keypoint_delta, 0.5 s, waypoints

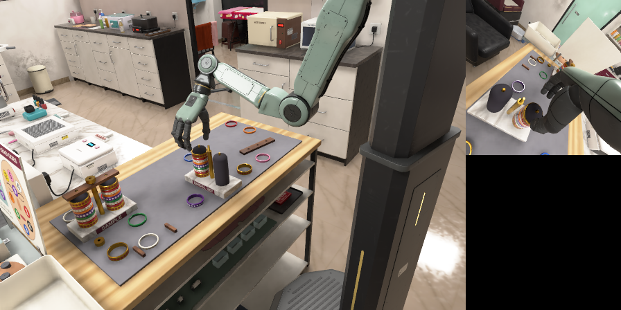R -166 546 1028, -1 100 1, -65 1 -76, 68, tips 19 12 149, 27 100 150, 5 99 150, -16 95 146. Base. Camera 723, -4 51 86, 100 7 0

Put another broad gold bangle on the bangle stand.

R442492407508500504493499492t500497500i500505500m500506500r500509500 B500500500
